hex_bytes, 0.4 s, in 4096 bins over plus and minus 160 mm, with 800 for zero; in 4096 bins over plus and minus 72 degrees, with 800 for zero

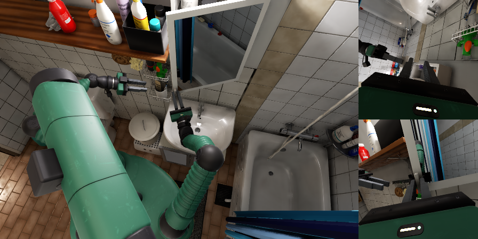R -40 920 582, -24 -14 96, 97 0 24, 14. L -211 917 629, 89 44 15, -17 0 99, 32. Base. Camera 2321, -2 91 42, 100 2 0

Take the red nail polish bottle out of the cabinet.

800800800800800800A7F7FF7FC7FE800800800B54800800800
